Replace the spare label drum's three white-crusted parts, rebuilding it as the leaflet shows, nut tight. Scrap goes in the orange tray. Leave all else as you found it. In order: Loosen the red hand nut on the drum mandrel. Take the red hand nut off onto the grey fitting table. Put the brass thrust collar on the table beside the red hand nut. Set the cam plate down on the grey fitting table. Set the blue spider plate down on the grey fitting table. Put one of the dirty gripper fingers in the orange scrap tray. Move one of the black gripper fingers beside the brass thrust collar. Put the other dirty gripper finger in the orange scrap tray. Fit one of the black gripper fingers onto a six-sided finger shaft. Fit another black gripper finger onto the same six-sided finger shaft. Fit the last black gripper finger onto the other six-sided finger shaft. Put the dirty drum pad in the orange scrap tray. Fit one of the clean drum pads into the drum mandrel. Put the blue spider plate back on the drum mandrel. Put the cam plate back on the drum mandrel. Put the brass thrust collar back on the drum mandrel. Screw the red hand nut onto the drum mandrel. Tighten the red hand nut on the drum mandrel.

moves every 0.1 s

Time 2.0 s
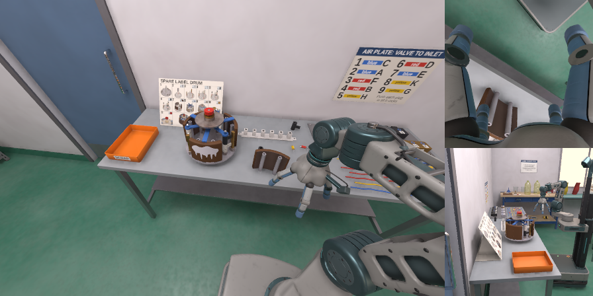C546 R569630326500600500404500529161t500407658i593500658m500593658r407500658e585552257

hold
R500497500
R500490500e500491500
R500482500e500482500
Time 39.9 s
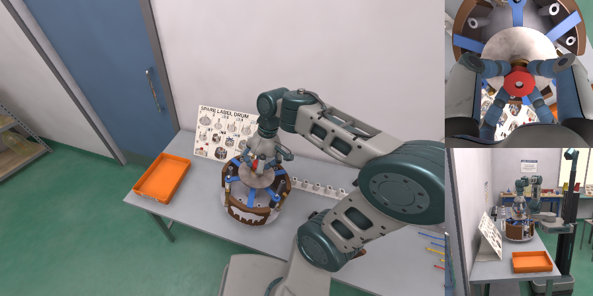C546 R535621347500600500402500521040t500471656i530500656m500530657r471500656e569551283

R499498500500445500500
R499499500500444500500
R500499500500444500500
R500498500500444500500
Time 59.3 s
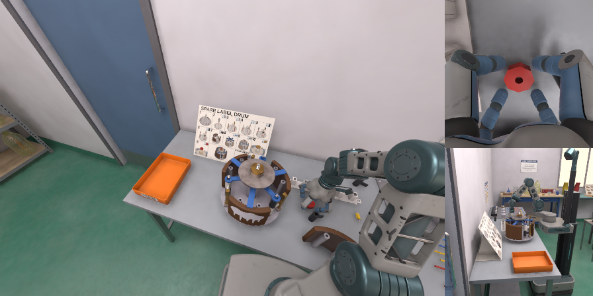C546 R603678337500600500414500448062t500461657i539500657m500542658r461500657e592557292

R499458500t500495500i505500500m500503500r495500500
R495451500m500503500
R489448501
R482449503
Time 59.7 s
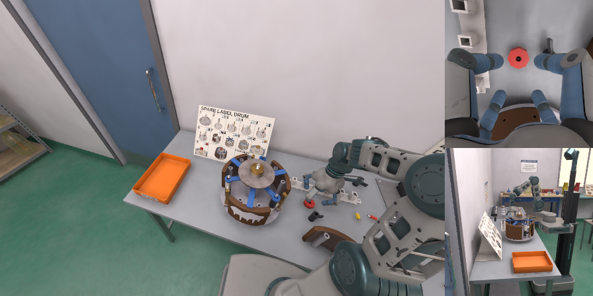C546 R601657338500600501414501448069t500456657i543500657m500544657r456500657e588552278

R476451504
R470454504
R466457505
R463460505
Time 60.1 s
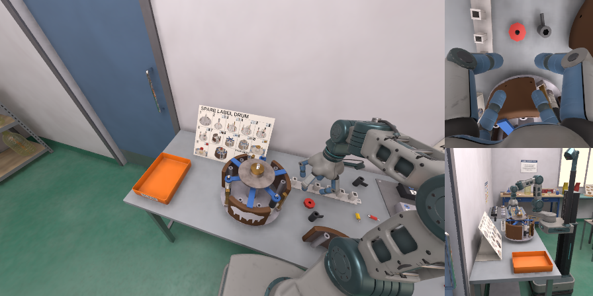C546 R589637339501600501414501448070t500456657i544500657m500544657r456500657e584551270

R460462505
R457465506
R455467506
R453471507
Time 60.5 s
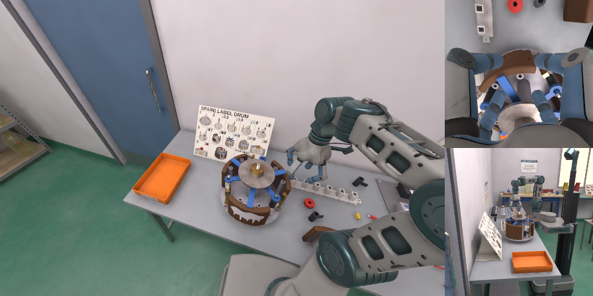C546 R574624341501600501414501448070t500456657i544500657m500544657r456500657e580551270

R451474507
R449478507
R449482506
R452491506e488500521
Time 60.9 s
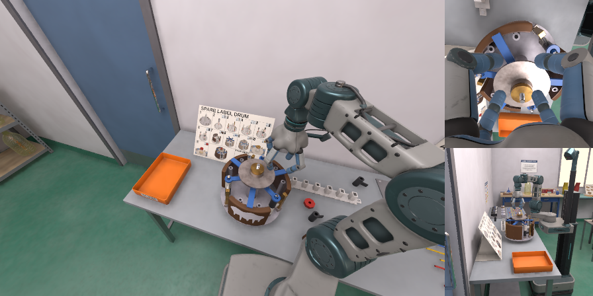C546 R550612344500600500414501448070t500456657i544500657m500544657r456500657e575551277

R457500506
R468511504
R479519503
R490525501
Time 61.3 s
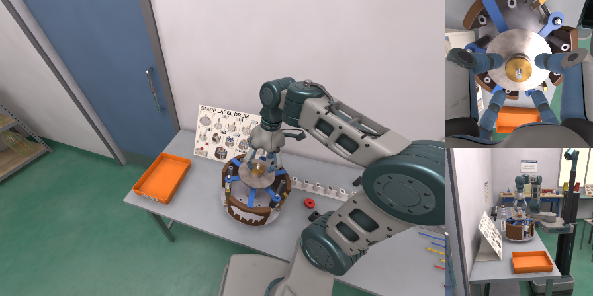C546 R536616346501600500414501448070t500456657i544500657m500544657r456500657e570551283

R497526500t500506500i495500500m500494500r505500500
R500521500t500512500i489500500m500488500r511500500
R501514500t500512500m500488500r511500500
Rt500511500i489500500m500488500r511500500
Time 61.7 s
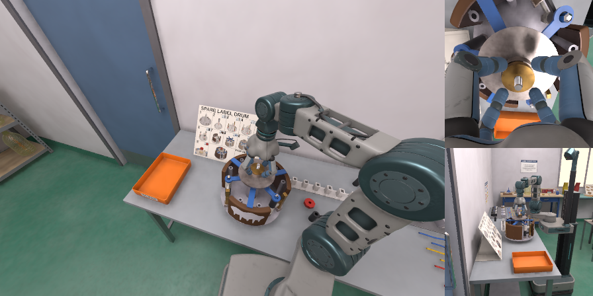C546 R535625347500600500414500448051t500466657i536500657m500535658r464500657e570551284

Rt500505500i496500500m500495500r504500500
R500500500t500499500i496500501m500499500r501500501
Rt500504499i497500499m500495498r504500499
R500499500t500509497i490500496m500487495r511500496
R500492500t500514495i484500493m500481492r518500493
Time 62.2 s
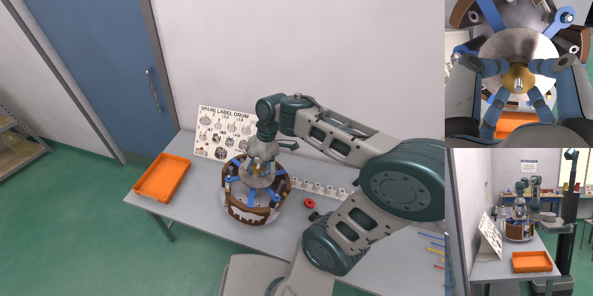C546 R535625347500600500414500448044t500469658i531500657m500532658r467500658e570551284

R500482500t500514494i483500492m500480491r519500492
R500473500i483500493m500480492
R500471500
R505477500t500512495
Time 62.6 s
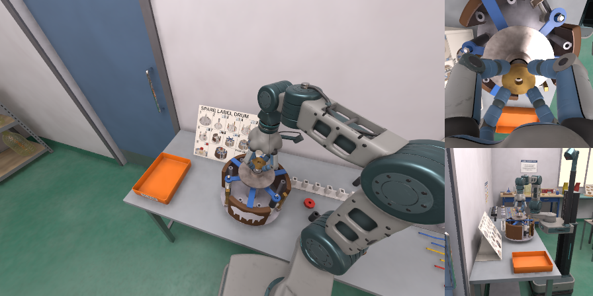C546 R535617347500600500414500448043t500470657i530500657m500531657r468500657e570551283

R512485499
R526494497
R538501495
R547508493
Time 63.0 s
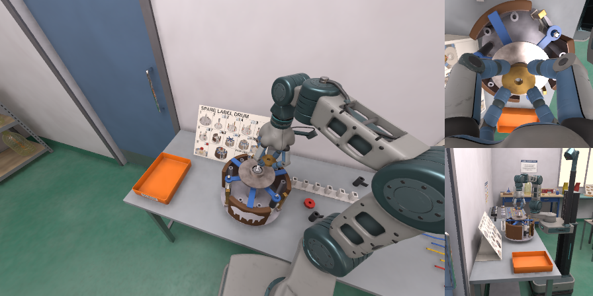C546 R543612346500600500414500448043t500469657i530500657m500531657r468500657e574551279

R551514493
R552518494500501500500
R551521494500503500500
R549524493500504499500
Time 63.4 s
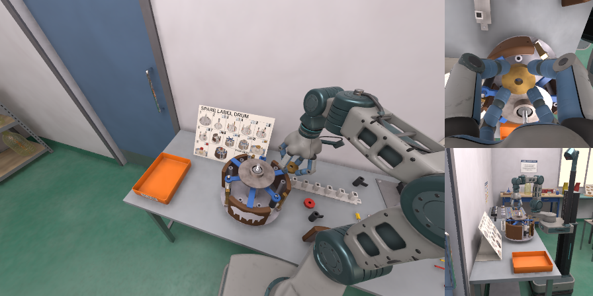C546 R565618343499600500414500449043t500469657i530500657m500531657r468500657e580551271

R547526493500504499500
R546529494500504499500
R544532495500505500500
R540536495500505500500
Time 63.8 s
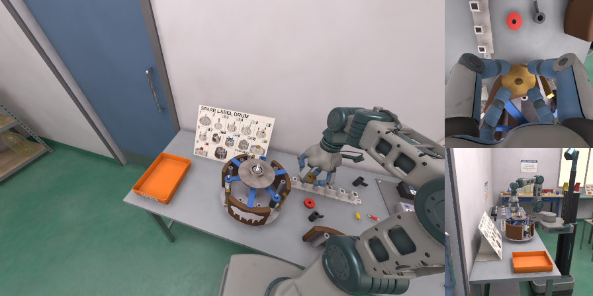C546 R587632340499600499411499455043t500469657i530500657m500531657r468500657e583551270

R536540495501505499500
R531544496501504499500
R525547497501504499500
R516549499500504499500
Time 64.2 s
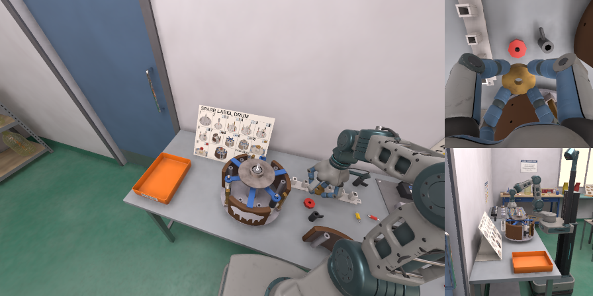C546 R601652338500600500408499461043t500469657i530500657m500531657r468500657e588552276

R508549499500503499500
R503544500
R500535500
R499524500
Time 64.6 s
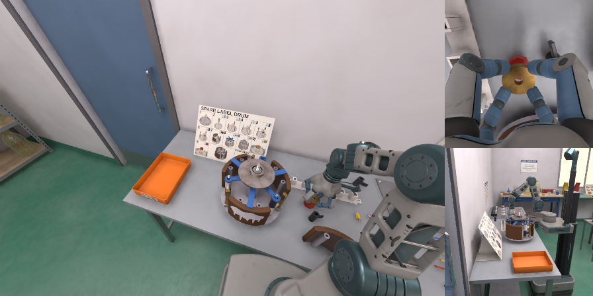C546 R604671337500600499407500464043t500469657i530500657m500531657r468500657e591555288

R499516500
R499511500
R499509500t500509497i488500496m499485495r514500495
R500505501t500503499i496500498m500495498r505500498
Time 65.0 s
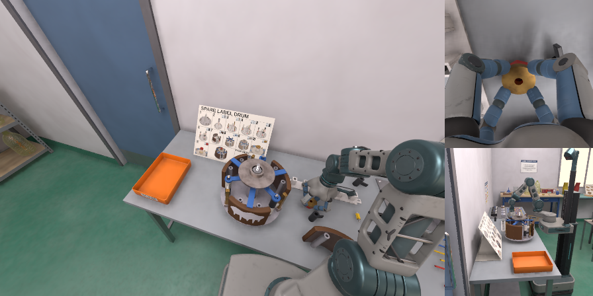C546 R603677337500600500407500464043t500469657i530500657m500531657r468500657e592557292

Rt500499500i501500500m500501500r499500500
Rt500497500i503500500m500503500r497500500
Rt500495500i505500500m500505500r495500500
Rt500487500i513500500m500513500r487500500
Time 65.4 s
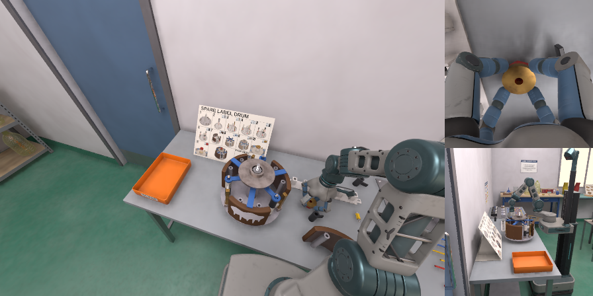C546 R604677338500600500407500464052t500465657i535500657m500535658r464500657e592557292

Rt500489500i511500500m500511500r490500500
Rt500493500m500507500
hold
R499497500
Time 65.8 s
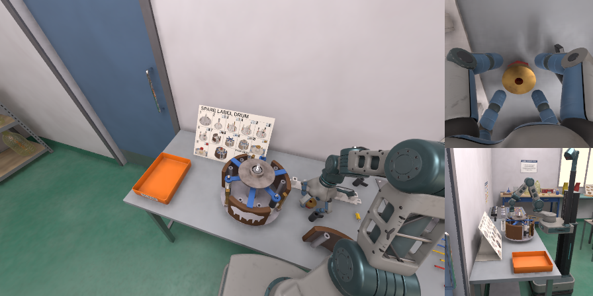C546 R604677338500600500407500464070t500456657i544500657m500544658r456500657e592557292

R499489500
R500478500
R501465500
R499455500t500497500i503500500m500503499r497500500
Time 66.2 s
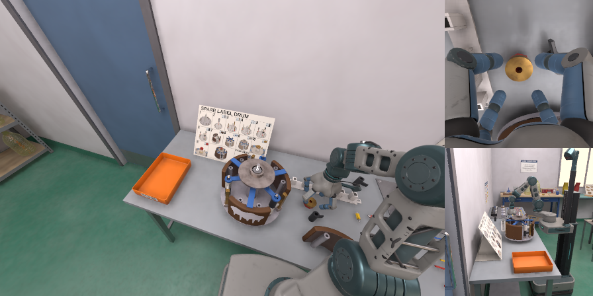C546 R603665338501600500407501464070t500456657i545500657m500544658r456500657e590554285

R495450500500499501500
R489449501500498501500m500503500
R481450503499498500500e493496477
R474453504499497500500
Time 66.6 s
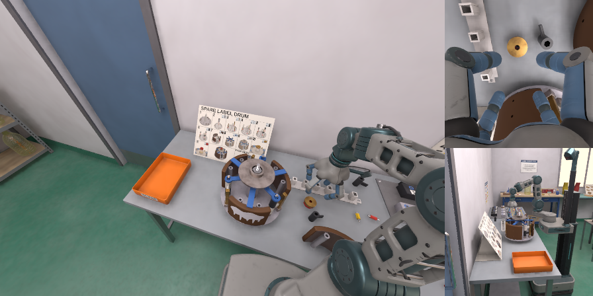C546 R597643338501600501408501461076t500453657i547500657m500548657r453500657e586551273

R469457504
R464460505499498501500
R460463506499497500500
R458466506499497500500
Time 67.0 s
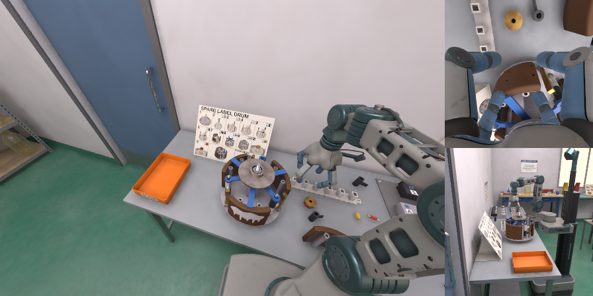C546 R582626340501600501409501458076t500453657i547500657m500548658r453500657e583551269

R455470506499497501500
R453474506499497501500
R450477506499497500500
R449481507500497500500
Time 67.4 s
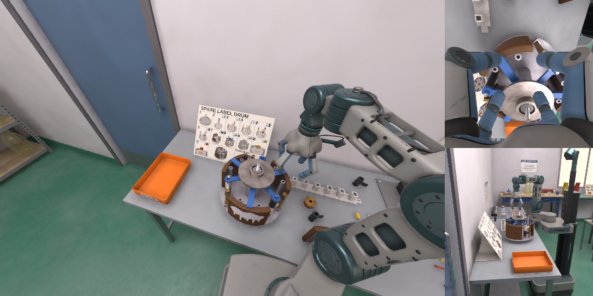C546 R564616343500600500411500455076t500453657i547500657m500548658r453500657e579551272

R448486507500497500500
R450492506499497501500
R454501506500497501500
R462510505500497500500
